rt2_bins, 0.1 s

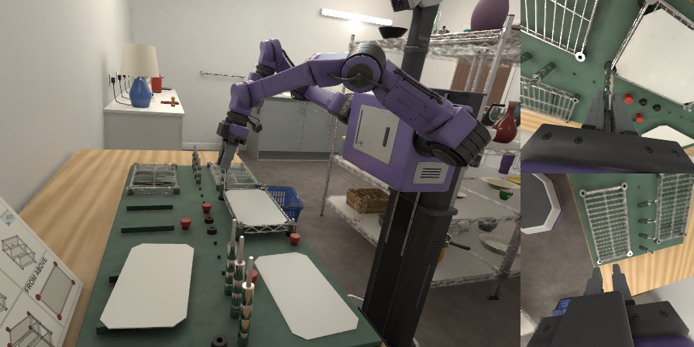R 443 -296 264, 21 0 -98, 98 3 21, 20. L 580 -63 128, 25 7 -97, -28 96 0, 16. Base. Camera 728 832 407, -27 -91 -32, -96 25 10

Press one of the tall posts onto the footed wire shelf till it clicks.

0 128 128 128 128 128 128 201 128 128 125 128 128 128 255 128 128 128
